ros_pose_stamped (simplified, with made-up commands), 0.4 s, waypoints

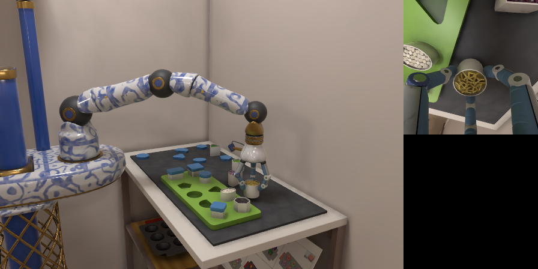R 564 -387 62, 0 0 -100, 99 -11 0, 49, tips 0 -34 147, 27 16 147, -28 16 147. Base. Camera -76 -1296 542, 43 86 -27, 90 -44 0
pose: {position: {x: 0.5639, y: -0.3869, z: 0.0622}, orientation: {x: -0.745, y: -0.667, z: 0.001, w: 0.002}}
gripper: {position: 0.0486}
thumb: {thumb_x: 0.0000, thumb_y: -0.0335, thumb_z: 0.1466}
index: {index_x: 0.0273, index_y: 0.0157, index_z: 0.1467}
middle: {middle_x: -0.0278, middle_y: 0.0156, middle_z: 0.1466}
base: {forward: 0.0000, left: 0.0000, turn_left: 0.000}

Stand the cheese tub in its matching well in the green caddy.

pose: {position: {x: 0.5067, y: -0.3611, z: 0.1112}, orientation: {x: -0.734, y: -0.679, z: 0.000, w: 0.003}}
gripper: {position: 0.0329}
thumb: {thumb_x: 0.0000, thumb_y: -0.0197, thumb_z: 0.1422}
index: {index_x: 0.0105, index_y: 0.0061, index_z: 0.1400}
middle: {middle_x: -0.0109, middle_y: 0.0068, middle_z: 0.1397}
base: {forward: 0.0000, left: 0.0001, turn_left: 0.000}
